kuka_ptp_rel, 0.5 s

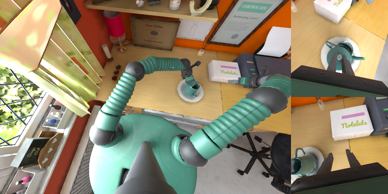R joints 38 57 -14 61 44 52 104, 589 -589 212, 48 6 -88, 13 -99 0, 45. L joints -11 72 57 63 128 -38 -10, 564 -280 179, 19 -51 -84, -94 -35 0, 17. Torso joints 629. Camera 89 6 870, 35 7 -93, 19 -98 0

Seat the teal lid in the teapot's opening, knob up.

R: PTP_REL {A1 0.06, A2 0.05, A3 0.01, A4 -0.08, A5 0.01, A6 0.05, A7 -0.02}
L: PTP_REL {A1 -8.39, A2 5.23, A3 0.54, A4 -12.88, A5 -0.08, A6 -3.80, A7 -1.80}
L: GRIP(0.5)
